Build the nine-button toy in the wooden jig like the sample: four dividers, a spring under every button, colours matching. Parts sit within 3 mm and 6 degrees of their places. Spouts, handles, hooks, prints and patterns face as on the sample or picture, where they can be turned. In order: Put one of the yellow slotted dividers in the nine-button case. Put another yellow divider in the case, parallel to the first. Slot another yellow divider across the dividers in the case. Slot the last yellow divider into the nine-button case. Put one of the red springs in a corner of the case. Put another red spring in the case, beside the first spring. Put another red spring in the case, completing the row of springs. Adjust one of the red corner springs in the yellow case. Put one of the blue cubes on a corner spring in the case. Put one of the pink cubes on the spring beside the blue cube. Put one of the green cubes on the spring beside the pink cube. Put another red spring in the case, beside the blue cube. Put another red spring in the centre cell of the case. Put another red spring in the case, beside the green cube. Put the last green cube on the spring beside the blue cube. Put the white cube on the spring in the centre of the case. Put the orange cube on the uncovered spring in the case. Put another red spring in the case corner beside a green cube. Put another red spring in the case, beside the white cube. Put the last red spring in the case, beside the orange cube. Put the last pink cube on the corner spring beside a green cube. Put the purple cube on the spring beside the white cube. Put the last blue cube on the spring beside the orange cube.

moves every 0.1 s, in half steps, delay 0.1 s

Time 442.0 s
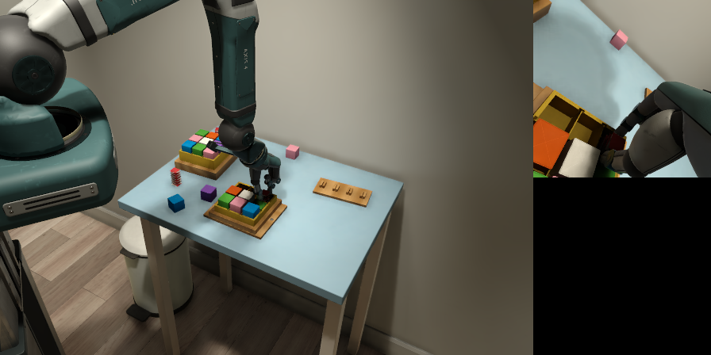C536 R496673471500600491566507575011t515529625i515565625m506544569e473531445

hold
Rt500499499
Ri499503500
hold
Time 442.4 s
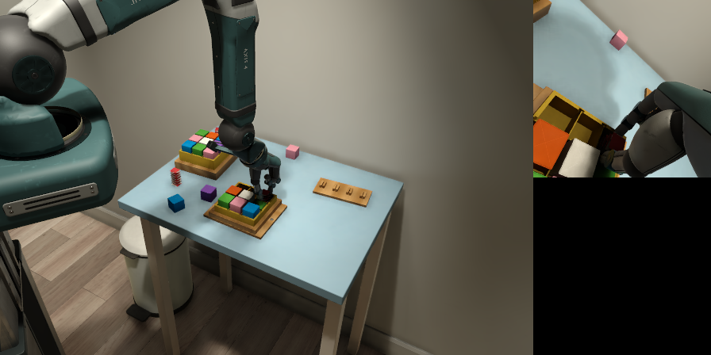C536 R496673471500600491566507575012t515529625i516568625m506544569e473531445

Rt501499500
Ri500502501
R502500502
hold
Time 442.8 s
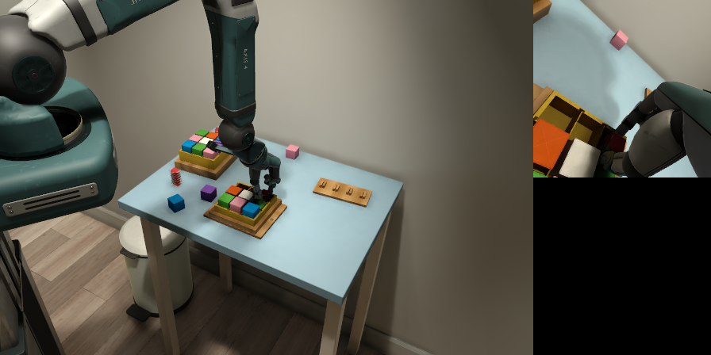C536 R496673471500600491566507575014t516528624i515568625m506544569e473531445

Rt500501501
R500502500t500499501i500504501
Rt500499500
Ri500505501
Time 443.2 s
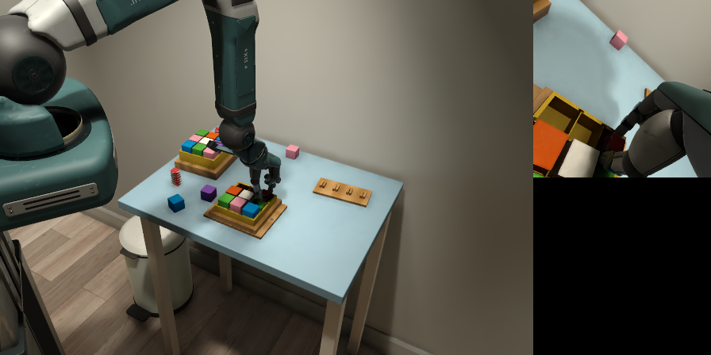C536 R496673472500600491566507575013t516528625i515567625m506544569e473531445

Ri499505500
hold
Ri499505500
Rt499499500i499505501
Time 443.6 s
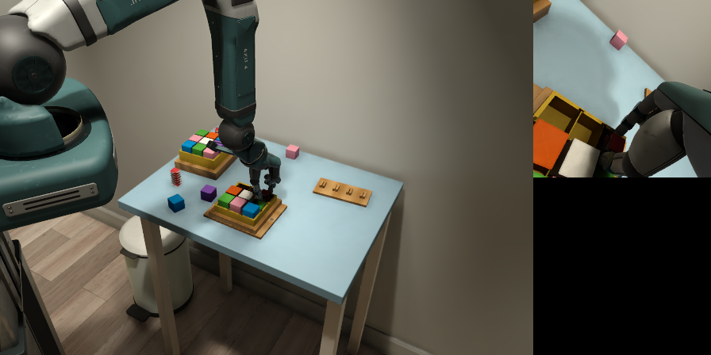C536 R496673471500600491566507575014t516527624i515568625m506544569e473531445

R500498502i499506501
R500484502
R502470500i500503500
R500460498t500501500i500496499
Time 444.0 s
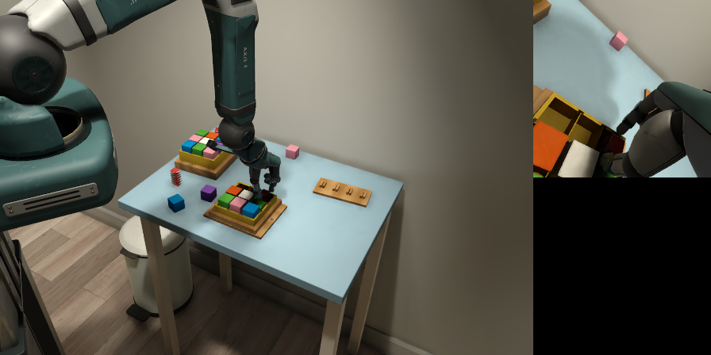C536 R496672472500600491566507575017t515526624i514573626m507544569e472530445

R500458500
R500472500t500499500i500496500m500500502
Rt500499500m500499503
Rm500499504
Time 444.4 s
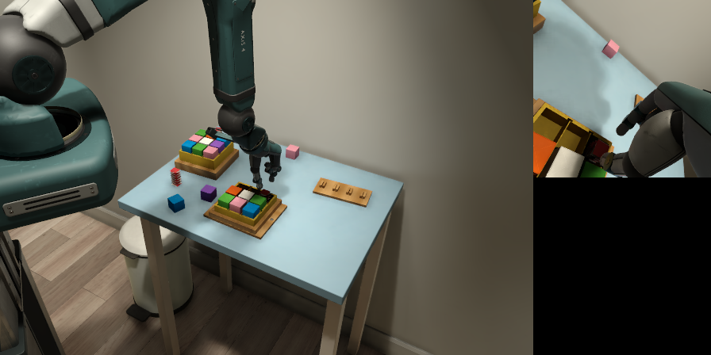C536 R496664472500600491566507575015t515527624i515570625m507544569e470522443

Ri500498500m500500502
R497500504t500498500i500501500m500500502
R491500523504500501500
R480498546510502503500i500501500
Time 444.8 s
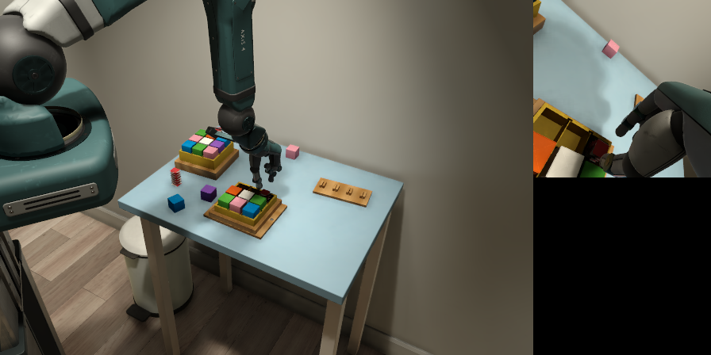C536 R496664472500600491566507575015t515525624i515568626m507543573e470522443

R468496570513504506500
R462496588517506508500
R457498597519508511500
R457496599521508511500
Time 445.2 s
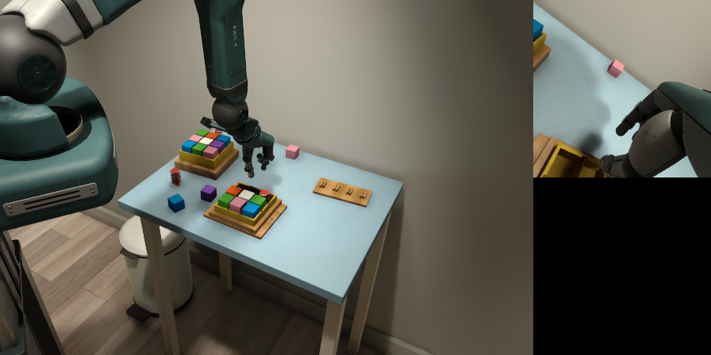C536 R490664486496600500567503574018t515524624i515570626m507543574e465524449

R456496601521508511500
R454496601520510513500
R454496601520510515500
R456496601520510515500
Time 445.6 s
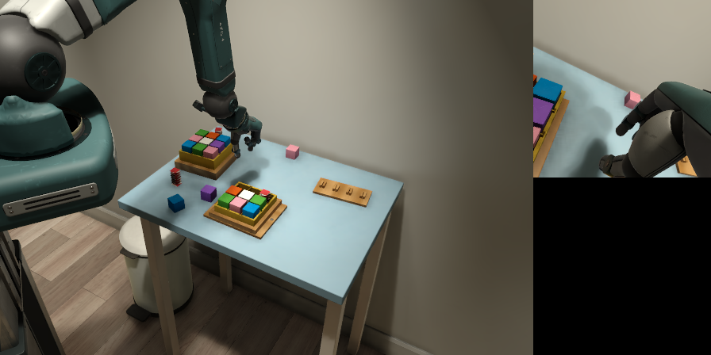C536 R481663507488598514572499569018t515524624i515570626m507543574e457527457

R454498601520510515500
R454496601520510517500
R457498597520512517500
R462498590518512517500
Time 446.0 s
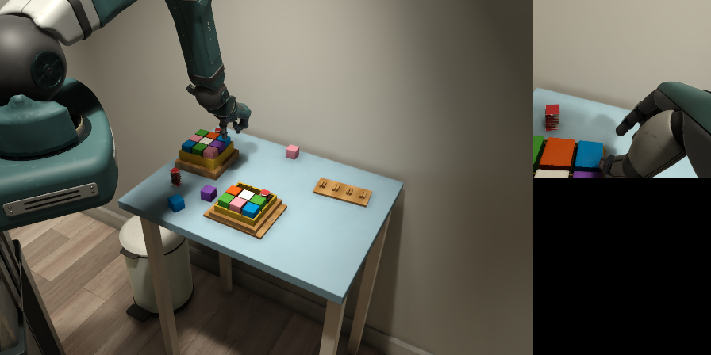C536 R472662529478593529577498564018t515524624i515570626m507543574e449533463

R468498572514508514500
R477498551511506510500
R486498528507504505500
hold
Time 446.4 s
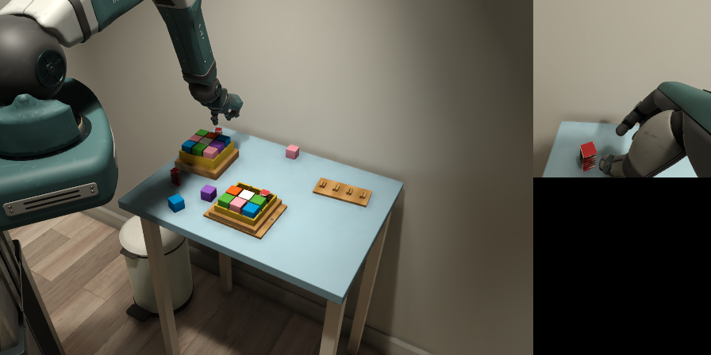C536 R465662545471587540581500559018t515524624i515570626m507543574e444539467

hold
R500500498500500500500
R500500500498498498500
R499500504493490491500
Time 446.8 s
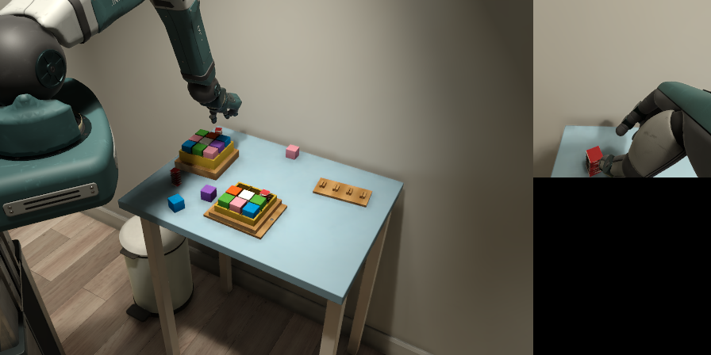C536 R464662546471586541581500558018t515524624i515570626m507543574e443540467

R497502510490480483500
R494502511487474478500
R492504511487472478500
R492502511487472478500
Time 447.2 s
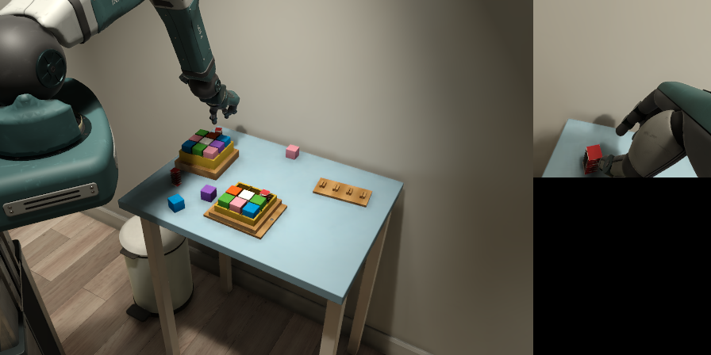C536 R463662548476592530572495570018t515524624i515570626m507543574e443540468

R493504509487472480500
R495504509487472480500
R495504509488472480500
R494504511488472480500
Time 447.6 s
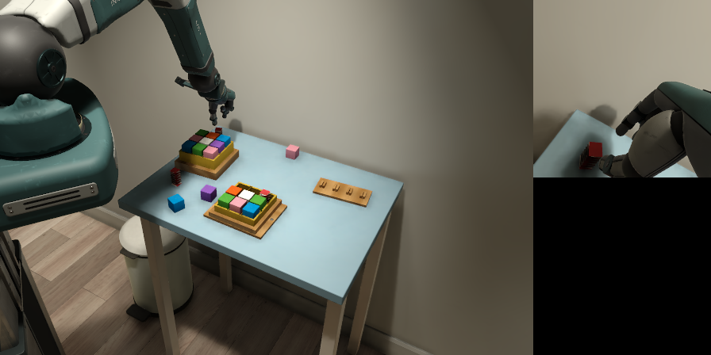C536 R462663550486598517555493583018t515524624i515570626m507543574e441541468

R493504509488472480500
R492504511488472480500
R492504511488470480500
R493504509488470480500
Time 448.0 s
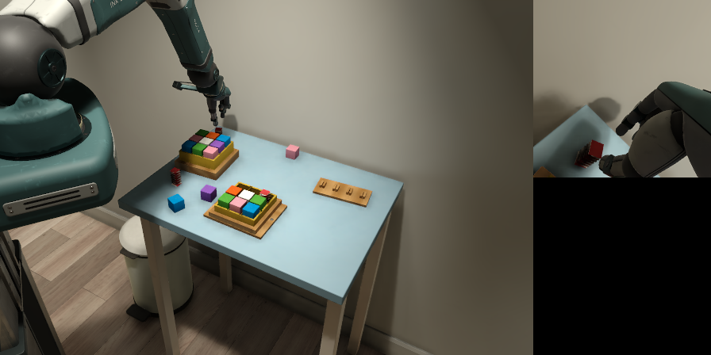C536 R462664551498600507535494593018t515524624i515570626m507543574e440543469

R493504509488470480500
R493504509488470480500
R493504507490472483500
R495502505493484489500
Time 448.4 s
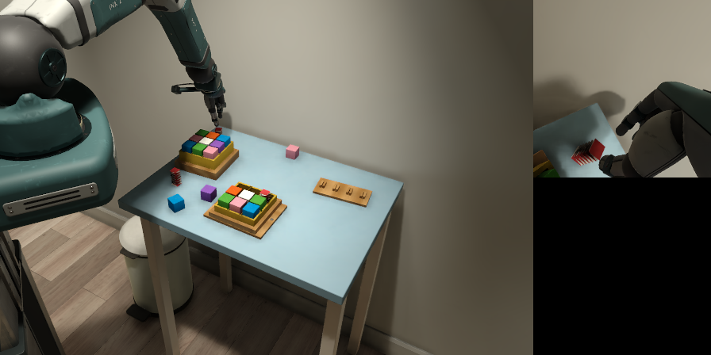C536 R461665553512599500513499599018t515524624i515570626m507543574e438545470

hold
R500500500500500500500
hold
R500502500
R500512500500502502500
